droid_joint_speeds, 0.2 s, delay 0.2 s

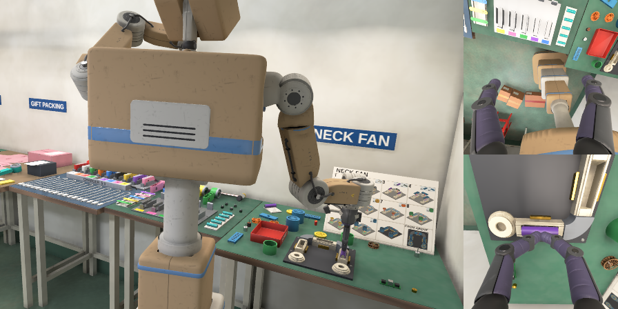R joints 15 10 62 78 -70 -98 22, 274 -522 61, 1 0 -100, 97 -26 1, 0, tips 0 -6 146, 0 6 146. L joints 132 5 -112 85 -77 43 -104, 393 116 458, 0 0 -100, 0 -100 0, 126, tips 0 75 146, 0 -74 147. Torso joints 660. Base. Camera -819 -250 558, 97 14 -18, 15 -99 7

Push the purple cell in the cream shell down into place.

[-0.13, 0.11, -0.25, -0.13, 0.15, 0.25, 0.07, 1.00, 0.000, 0.062, -0.038, 0.000, -0.090, -0.059, 0.00, -0.01, -0.01, -0.02, 0.00, 0.01, -0.01, 0.00, 0.000, 0.000, 0.000, 0.000, 0.000, 0.000, 0.000, 0.000, 0.000, 0.00]
